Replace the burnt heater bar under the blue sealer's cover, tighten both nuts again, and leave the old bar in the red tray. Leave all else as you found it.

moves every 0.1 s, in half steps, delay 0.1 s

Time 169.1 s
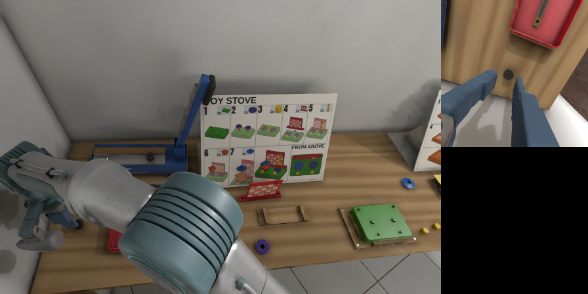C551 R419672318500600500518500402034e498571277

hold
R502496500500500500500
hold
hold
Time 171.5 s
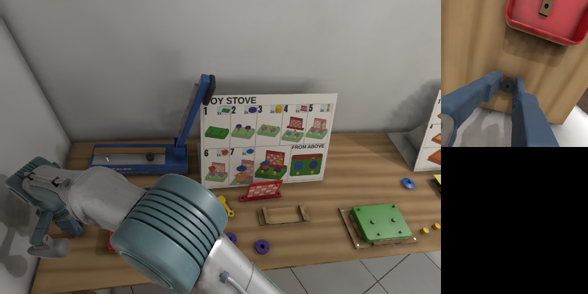C551 R419684319500600500513500401024e494576279

R502496500
R502492500500500500490
R502486500
R504480499
R504472499
R502464500
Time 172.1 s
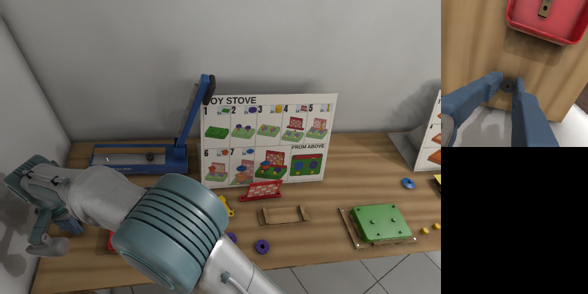C551 R419682319500600500513500401024e495574279

R502458500
R502450500
R502446500
R502450500
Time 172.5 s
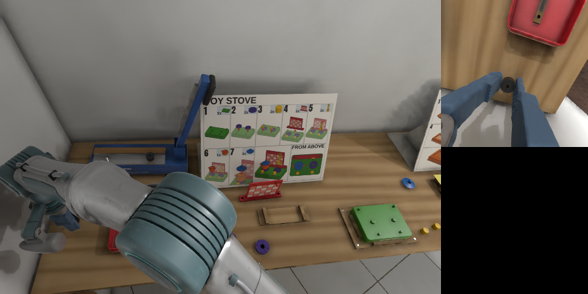C551 R419673319500600500513500401024e497571278

R502462500
R502472500
R504482499
hold
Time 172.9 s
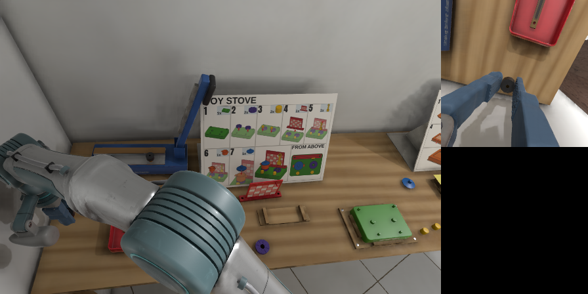C551 R419666319500600500513500401024e499570277

hold
hold
R502498500
R502496502
R505494511500498500500
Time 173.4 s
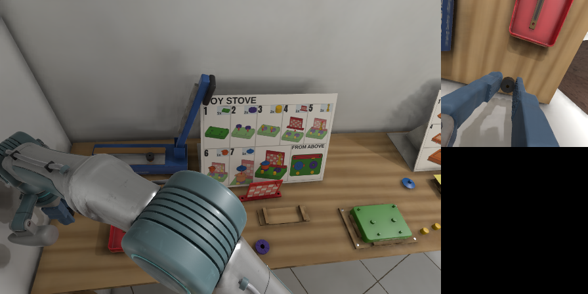C551 R419666319500600500513500401024e499570277

R509492525500496500500
R515486550500492502500
R520480574500490502500
R525474595502486500500
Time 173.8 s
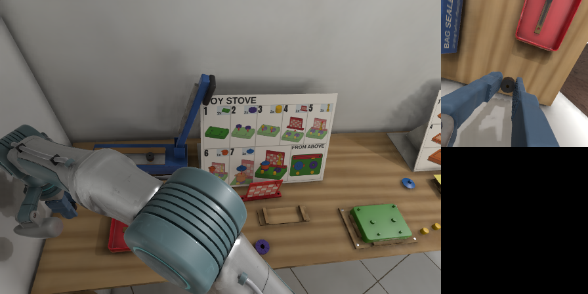C551 R421664326500600499517499401024e500571282

R527472607502482500500
R529474613502478500500
R530476613502476500500
R528478602502476501500
